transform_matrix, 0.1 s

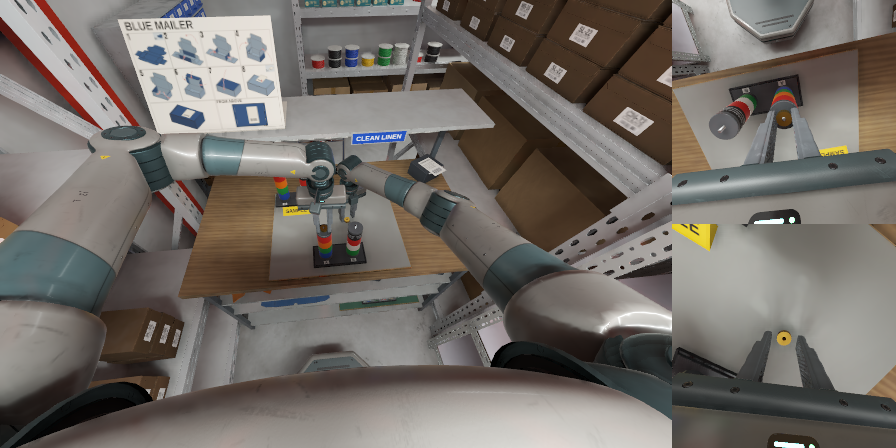R 707 -104 46, 0 0 -100, 39 -92 0, 40. L 542 -3 211, 0 0 -100, 4 100 0, 24. Base. Head -5 54. Camera 131 -6 799, 58 -5 -81, -9 -100 0
right matrix: 0.921 0.389 0.001 0.707 0.389 -0.921 0.001 -0.104 0.001 -0.001 -1.000 0.046; gripper: 0.040
left matrix: -0.999 0.037 -0.002 0.542 0.037 0.999 -0.001 -0.003 0.002 -0.001 -1.000 0.211; gripper: 0.024
base: 0.000 0.000 0.000
head: -0.087 0.942

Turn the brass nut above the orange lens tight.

right matrix: 0.921 0.389 0.001 0.706 0.389 -0.921 0.001 -0.104 0.001 0.000 -1.000 0.040
left matrix: -0.999 0.045 -0.003 0.543 0.045 0.999 -0.001 -0.003 0.003 -0.001 -1.000 0.212; gripper: 0.040
